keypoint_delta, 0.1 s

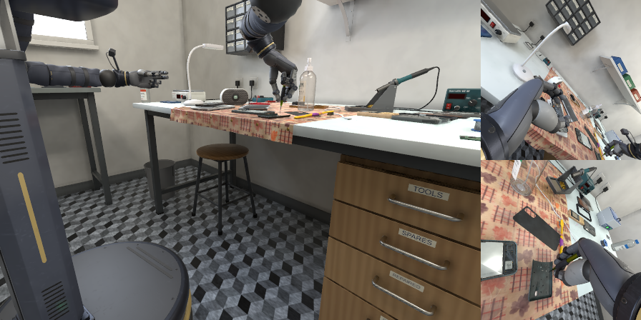R 131 33 795, -2 99 -14, 99 4 16, 4, tips 15 37 124, 24 59 126, 6 54 125, -10 41 60, -21 40 54. L -337 -48 1104, 95 0 -33, -33 0 -95, 35, tips 15 -22 124, 24 -72 125, 6 -72 125, -10 -40 66, -22 -39 59. Base. Camera 856, 0 29 96, 100 0 0

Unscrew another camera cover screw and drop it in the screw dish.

R500500500504500501496500499t501504499i499494498m500499500r500500500l500500501 L500500500501500504498500496t500500500i500500500m500500500r500500500l500500499 B500500500
